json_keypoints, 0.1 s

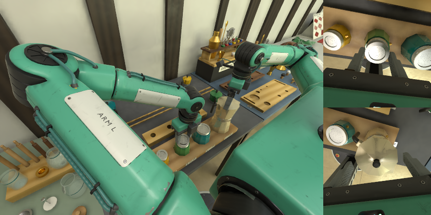R 361 -220 205, 1 1 -100, 41 -91 -1, 110. L 364 35 110, 0 1 -100, -2 -100 -1, 52. Base. Camera 109 314 619, 62 -40 -68, -55 -84 0
{"right": {"points": [360.7, -221.1, 325.4, 334.8, -160.9, 205.7, 387.9, -279.5, 205.1]}, "left": {"points": [363.8, 33.7, 230.3, 363.0, -1.2, 110.0, 364.3, 70.8, 110.7]}, "base": [0.0, 0.0, 0.000]}

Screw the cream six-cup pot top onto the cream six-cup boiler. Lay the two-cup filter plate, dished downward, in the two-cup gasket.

{"right": {"points": [360.6, -220.6, 323.1, 335.0, -160.3, 203.4, 387.5, -279.1, 202.8]}, "left": {"points": [363.9, 33.7, 230.4, 363.1, 3.0, 110.1, 364.3, 66.8, 110.7]}, "base": [0.1, -0.1, 0.000]}
